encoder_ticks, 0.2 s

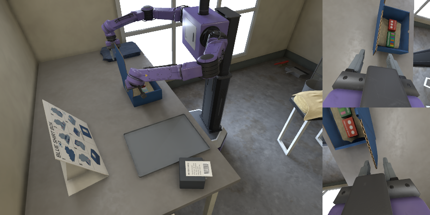R joints 93 32 84 64 -43 -101 -33, 621 -177 205, -5 20 -98, 99 10 -3, 40. L joints 100 63 70 90 -26 -71 -50, 553 238 212, 7 -66 -75, -99 -15 3, 66. Torso joints 758. Base. Camera 593 1207 894, -15 -73 -66, -97 24 -5
3105,2408,3008,2780,1553,900,1673,40,3190,2762,2839,3071,1756,1239,1481,66,758,0,0,2048

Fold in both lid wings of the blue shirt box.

3098,2378,3010,2771,1543,914,1649,40,3161,2728,2834,3061,1737,1300,1460,66,758,0,0,2048
